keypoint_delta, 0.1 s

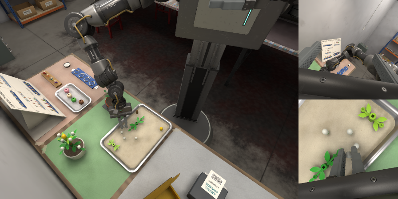R -133 816 433, 11 88 -46, -97 0 -24, 14. L 159 172 476, -99 7 14, 11 -27 96, 110. Camera 865, 0 80 60, 100 0 0

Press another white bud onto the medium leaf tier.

R527497516486500497513500503 L500500500
